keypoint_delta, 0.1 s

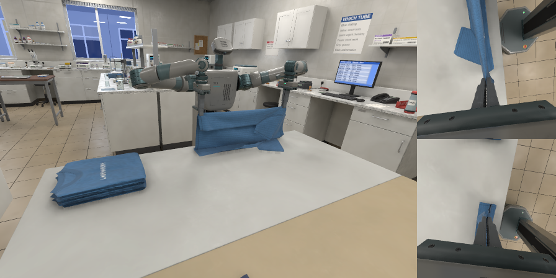R -32 306 1110, 0 100 0, -42 0 91, 4. L 531 306 1376, -1 100 0, -42 0 91, 3. Base. Camera 555, 1 38 92, 100 -4 0

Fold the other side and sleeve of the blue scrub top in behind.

R490496519500500502500499502 L491496518497499506501500498 B500500500
